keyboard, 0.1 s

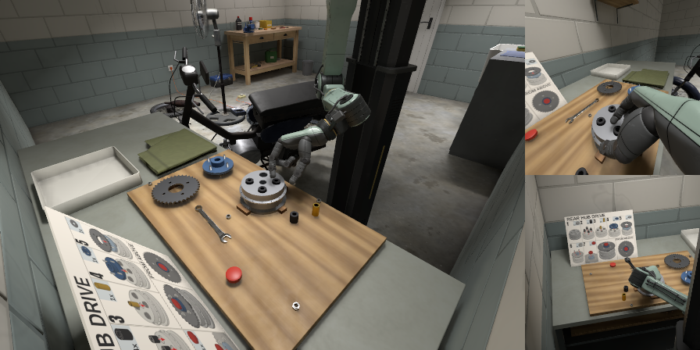R 52 412 599, -34 77 -54, -86 -3 51, 25, tips 19 25 149, 20 87 150, 8 52 89, -13 49 79. Base. Camera 534, -1 56 83, 100 2 0

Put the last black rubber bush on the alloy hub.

> d11 f6 s15 k1 e2 z4 ring 0 -1 1
